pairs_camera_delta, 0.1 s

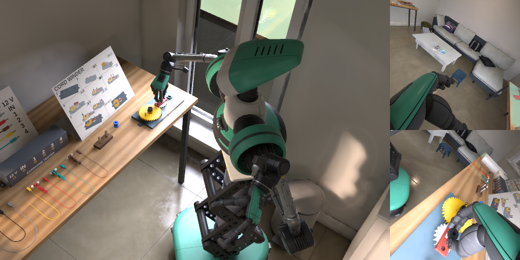R -177 -165 2294, -9 70 71, -45 61 -66, 17, tips 15 29 124, 24 59 126, 6 62 126, -10 43 56, -22 42 51. L 78 257 1214, -87 42 24, -24 -81 54, 96, tips 15 12 123, 21 -106 124, 4 -106 125, -13 -107 122, -28 -104 102. Base. Camera 1613, 8 -69 -72

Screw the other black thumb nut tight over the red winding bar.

R: position x=+0 y=-1 z=+0 rotation rx=-1.5 ry=+14.2 rz=+15.4 grip=-15 thumb thumb_x=+3 thumb_y=+17 thumb_z=-5 index index_x=-2 index_y=-8 index_z=-3 middle middle_x=+0 middle_y=-8 middle_z=-4 ring ring_x=+0 ring_y=+0 ring_z=+0 little little_x=+0 little_y=+0 little_z=+0 | L: position x=+0 y=+0 z=+0 | base forward=+0 left=+0 turn_left=+0.0
